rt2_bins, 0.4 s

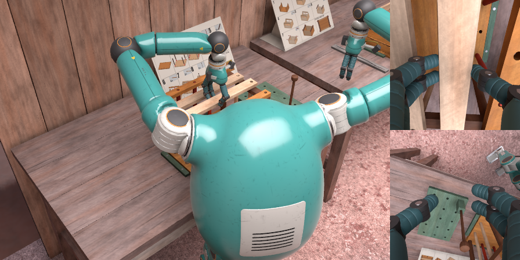R 327 -435 325, 0 1 -100, -79 62 0, 41, tips 0 -30 145, 12 28 147, -12 29 146. L 340 47 254, 3 0 -100, -87 -49 -2, 34, tips 0 26 145, 12 -25 147, -12 -25 146. Base. Camera -871 312 1179, 75 -12 -65, -16 -99 -1

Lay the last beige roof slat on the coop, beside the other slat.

0 128 128 128 128 128 128 171 128 128 128 128 128 128 128 128 128 128 128 120 128 128 128 216 128 128 128 128 128 128 128 128 128 128 128 128
